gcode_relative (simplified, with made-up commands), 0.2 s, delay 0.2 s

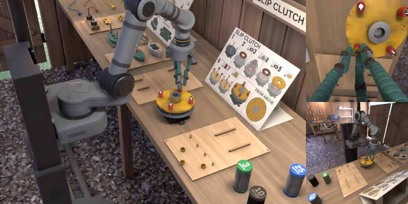R 523 27 119, 1 1 -100, -68 -73 -1, 24. Base. Camera -142 -1132 1027, 33 72 -60, 91 -42 -1

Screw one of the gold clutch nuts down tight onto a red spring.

G91 G1 X0.0 Y0.0 Z0.0 A0.0 B0.0 C-6.2 S12.3
